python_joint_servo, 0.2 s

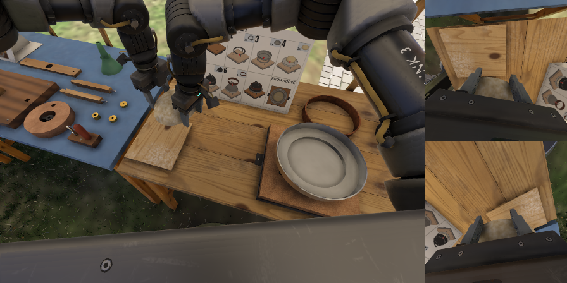R joints 105 -3 -107 89 -70 13 131, 501 32 158, 4 5 -100, -79 61 0, 60. L joints 106 14 -115 81 -70 22 29, 584 142 157, -4 -5 -100, 79 -61 -1, 61. Torso joints 686. Base. Camera 119 -4 607, 53 -4 -85, -7 -100 0
right.servo_j([1.833, -0.061, -1.865, 1.558, -1.215, 0.223, 2.292])
right.gripper.move(0.060)
left.servo_j([1.841, 0.244, -2.002, 1.409, -1.224, 0.376, 0.514])
left.gripper.move(0.061)
torso.move(0.686)
base.move(0.000, 0.000, 0.000)

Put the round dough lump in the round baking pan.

right.servo_j([1.836, -0.060, -1.861, 1.562, -1.213, 0.220, 2.295])
left.servo_j([1.844, 0.246, -1.997, 1.415, -1.223, 0.379, 0.517])
left.gripper.move(0.060)
base.move(0.001, 0.000, -0.017)
